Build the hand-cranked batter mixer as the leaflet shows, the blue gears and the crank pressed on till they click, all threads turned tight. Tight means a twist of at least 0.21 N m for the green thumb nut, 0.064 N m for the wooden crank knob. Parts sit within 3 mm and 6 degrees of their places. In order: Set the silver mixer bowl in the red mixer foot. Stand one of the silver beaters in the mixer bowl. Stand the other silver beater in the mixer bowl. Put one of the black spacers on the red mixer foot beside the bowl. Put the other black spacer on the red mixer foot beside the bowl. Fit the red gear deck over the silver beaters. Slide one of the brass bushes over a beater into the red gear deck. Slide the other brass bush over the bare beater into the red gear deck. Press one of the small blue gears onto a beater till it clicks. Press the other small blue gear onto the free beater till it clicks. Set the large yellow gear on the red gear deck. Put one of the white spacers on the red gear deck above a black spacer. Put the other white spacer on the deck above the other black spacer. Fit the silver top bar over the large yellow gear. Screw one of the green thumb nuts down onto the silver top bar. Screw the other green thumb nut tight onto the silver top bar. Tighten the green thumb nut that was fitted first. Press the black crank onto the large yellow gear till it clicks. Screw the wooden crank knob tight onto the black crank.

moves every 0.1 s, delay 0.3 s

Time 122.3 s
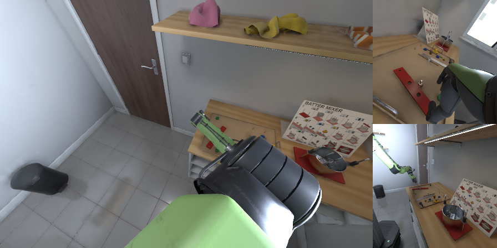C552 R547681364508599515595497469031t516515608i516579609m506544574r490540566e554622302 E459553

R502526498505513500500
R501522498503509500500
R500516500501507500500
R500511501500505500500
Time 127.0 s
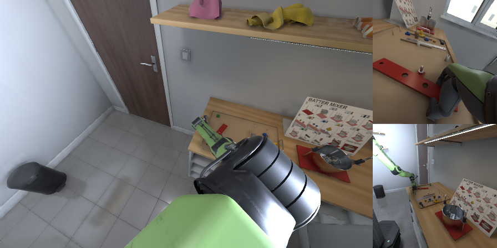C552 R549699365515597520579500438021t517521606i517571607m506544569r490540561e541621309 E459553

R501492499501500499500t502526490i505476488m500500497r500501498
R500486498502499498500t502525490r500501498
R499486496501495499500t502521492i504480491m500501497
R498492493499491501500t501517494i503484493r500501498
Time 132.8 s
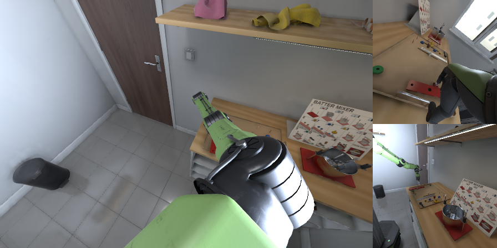C552 R544674385502600498584497445034t515513609i516580610m506544574r490540566e532603330 E459553

R499499499 B500500575
B500500579
B500500582
B500500582
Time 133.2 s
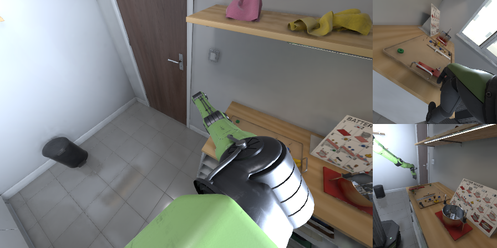C552 R544674385502600498584497445034t515513609i516580610m506544574r490540566e534603330 E459553

B500500578
B500500573
B500500565
B500500556
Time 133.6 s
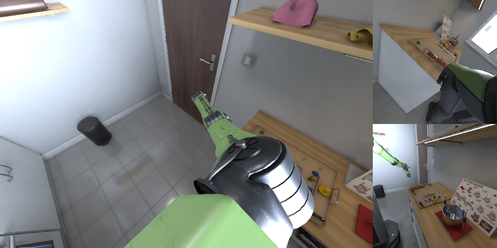C552 R544674384502600498584497445034t515513609i516580610m506544574r490540566e534603330 E459553

B500500545
R501500500 B500500533
B500500519
R502500500 B498500504
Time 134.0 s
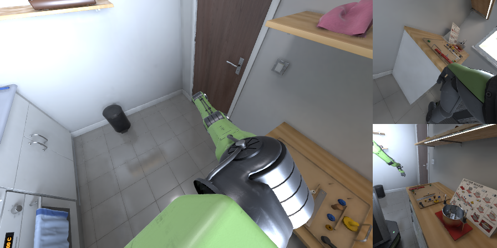C552 R544674384502600498584497445034t515513609i516580610m506544574r490540566e533603330 E459553

R502500500500500500500 B489500488
B475501470
R503499498 B460502453
R506498497 B449503440
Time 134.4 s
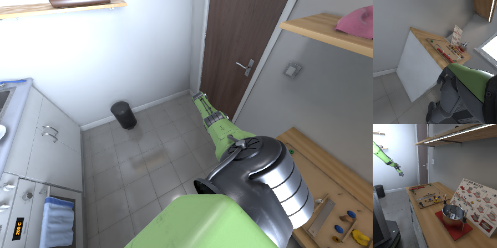C553 R544674384503600498584497445034t515513609i516580610m506544574r490540566e531603330 E459553

B441504432
B437504427
B437504428
B441504433
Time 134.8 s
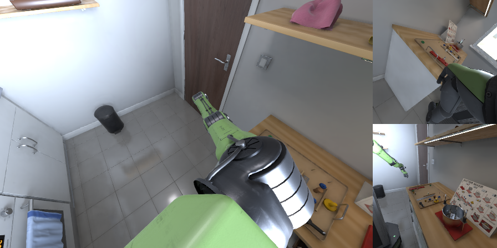C553 R545674384503600497584496445033t515513609i516580610m506544574r490540566e527603333 E459553

B449503441
B461502456
B475501472
R495501502
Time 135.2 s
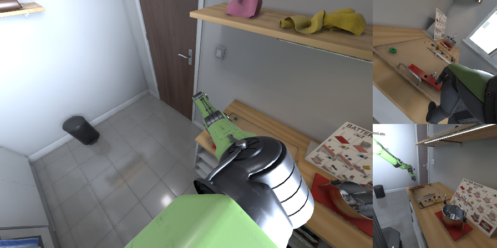C552 R544674385502600498584497445033t515513609i516580610m506544574r490540566e527603334 E459553

R494501502
hold
hold
hold
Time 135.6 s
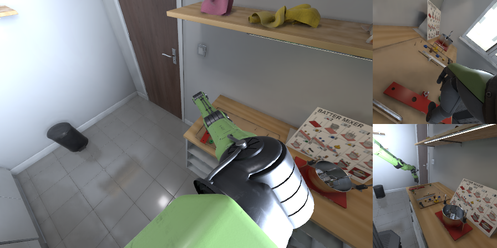C552 R544674385502600498584497445034t515513609i516580610m506544574r490540566e531602332 E459553

hold
hold
hold
hold
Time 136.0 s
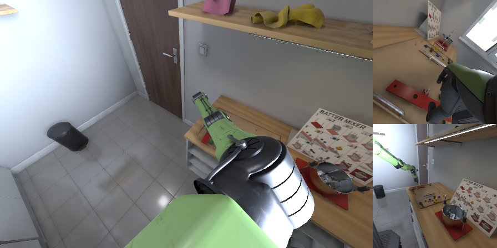C552 R544674385502600498584497445034t515513609i516580610m506544574r490540566e531603331 E459553

hold
hold
Rt500499502i500501503m500500501
Rt502495508i501507509m499501513
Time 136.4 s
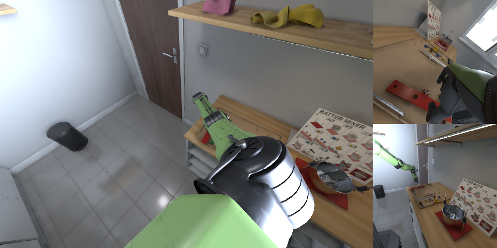C553 R544674385502600498584497445034t515513609i516580610m506544574r490540566e532603330 E459553

Rt502487513i503517514m499516536
Rt498480512i504521510m499547547
Rt498481506i506516504m501559535
Rt501488501i503505501m501542514
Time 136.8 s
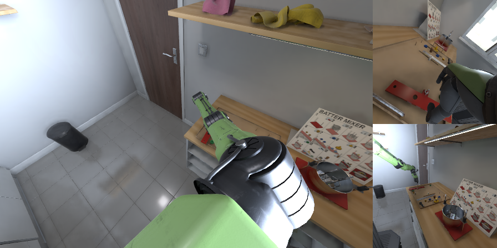C552 R544674385502600498584497445039t516510614i516586617m505543582r490540566e532603331 E459553

Rt500495499i504502500m501523501
hold
Rt499499500
hold
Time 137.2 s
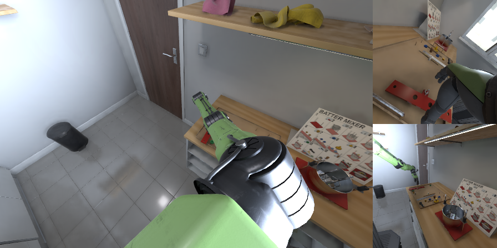C552 R544674385502600498584497445096t516489623i521605624m506600625r490540566e531603331 E459553

R500501500t500508501i500495501m500496500
R503509498500499500500t500510501i500486501m500487500
R506518496500499501500t500508501i500492501
R507523494500498501500t500506500i500495500m500495500
R505522495501497501500t500502500m501500500
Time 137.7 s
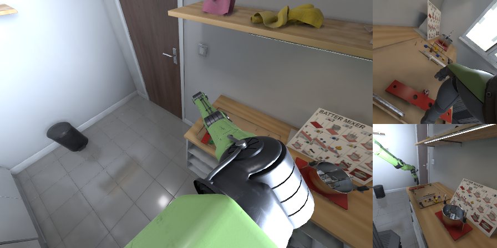C552 R544674385502600498584497445096t515489623i524604624m506605625r490540566e531603331 E459553

R503518495501497501500t500511501i500494500m500496500r500500499
R502514497502497501500t500503500i500498500m500497500r500499500
R501508499t500510500i500496500m500495500r500500499
Rt500498500i500501500m500499500r500500501
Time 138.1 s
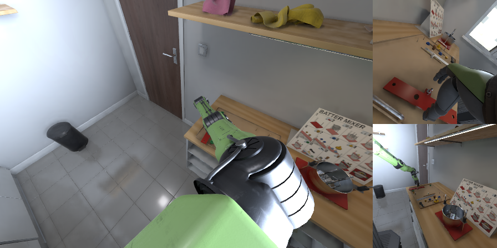C552 R546682383501600498585498448080t515499624i524594625m506595625r490540566e531603330 E459553

Rt500497500
Ri500501500
hold
hold
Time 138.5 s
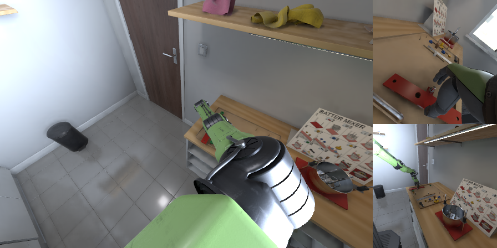C552 R547686382500600500587500450068t515507625i524590625m506591625r490540565e531605329 E459553

R500498500
R500494500e500495500
R500490499e500490500
R500490499e500489500
hold
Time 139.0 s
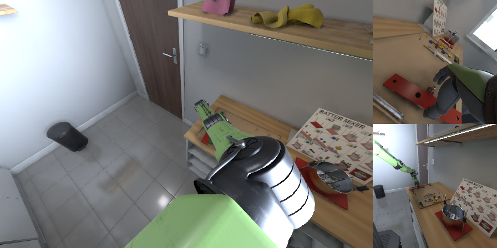C552 R547686382500600500587500450073t515503625i524591625m506591625r490540566e531605329 E459553

hold
hold
hold
hold
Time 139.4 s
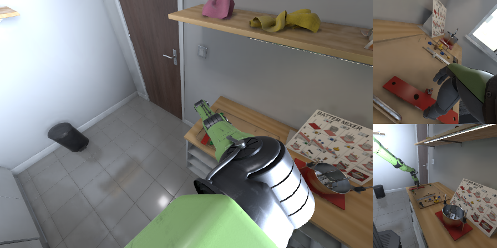C552 R547686382500600500587500450073t515502625i524591625m506591625r490540566e531605329 E459553

R499497500
R499496500500499500500
hold
hold
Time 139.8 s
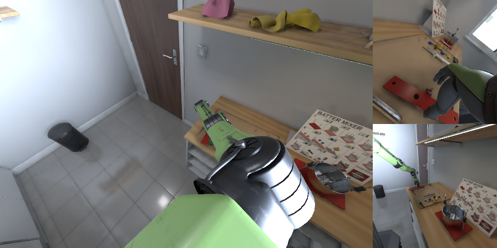C552 R547686382500600500587500450073t515502625i524591625m506591625r490540566e531605329 E459553

hold
R500502500
R500508500500500500500e500508501
R500517500e500517501
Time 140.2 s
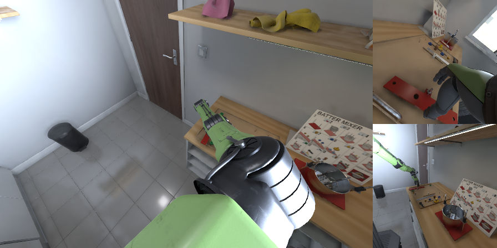C552 R547685382500600500587500451073t515502625i524591625m506591625r490540566e531605328 E459553

R500524500e500523500
R500524501e499522501
R499521501e500522500
R499513500e501516500
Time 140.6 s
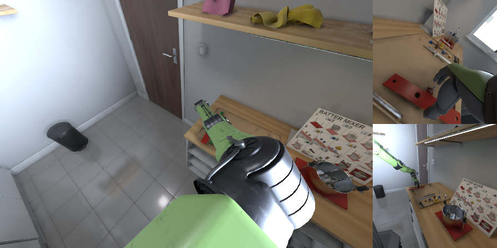C552 R547685382500600500587500451073t515502625i524591625m506591625r490540566e531604329 E459553

Re501507500
hold
hold
hold
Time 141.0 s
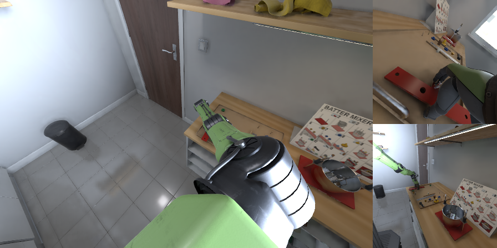C553 R547685382500600500587500451073t515502625i524591625m506591625r490540566e531605328 E459553

hold
R500500500t500504500i500495500m500495500
hold
Rt500504500i500495500m500495500
Rt500504500i500495500m500495500
Rt500504500i500495500m500495500
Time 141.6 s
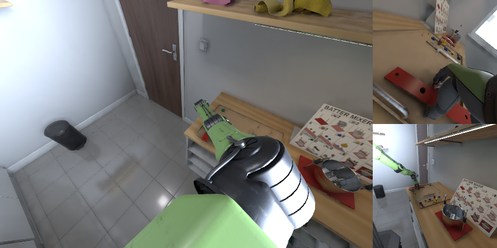C552 R547685382500600500587500451072t515503625i524590625m506590625r490540566e531605328 E459553

Rt500504500i500495500m500495500
Rt500504500i500501500m500501500
Rt500503500i500499500m500499500
Rt500514499i500493500m500493499r500500498
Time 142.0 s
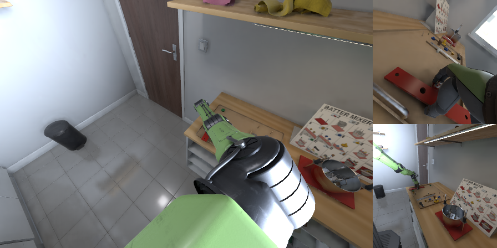C552 R547685382500600500587500451060t515508625i524584625m506584625r490540566e531605329 E459553

Rt501524497i499487499m500487498r500500497
Rt502528495i499485498m500485497
Rt502528495r500500497
Rt502530494i499484498m499484497r500500497
Rm499485496
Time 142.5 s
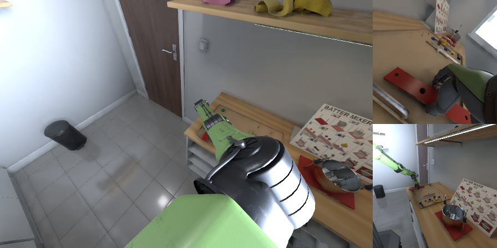C552 R547685382500600500587500451055t515511625i524581626m506581625r490540564e531605329 E459553

Rr500500497
R500498500
R500492500r500501497e500492501
R500483500e500483501
R500477500e499477501
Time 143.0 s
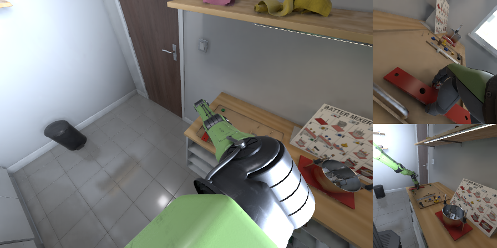C552 R547685382500600500587500451054t515512625i524581626m506581625r490540561e531605329 E459553

R500479499r500501498e500480500
R500486499e499487500
Re499495500
Rr500501499
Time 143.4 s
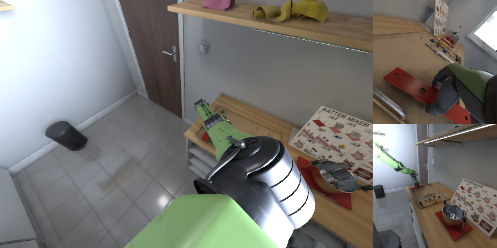C553 R547685382500600500587499451054t515512625i524581626m506581625r490541558e531605328 E459553

hold
hold
hold
R500497500
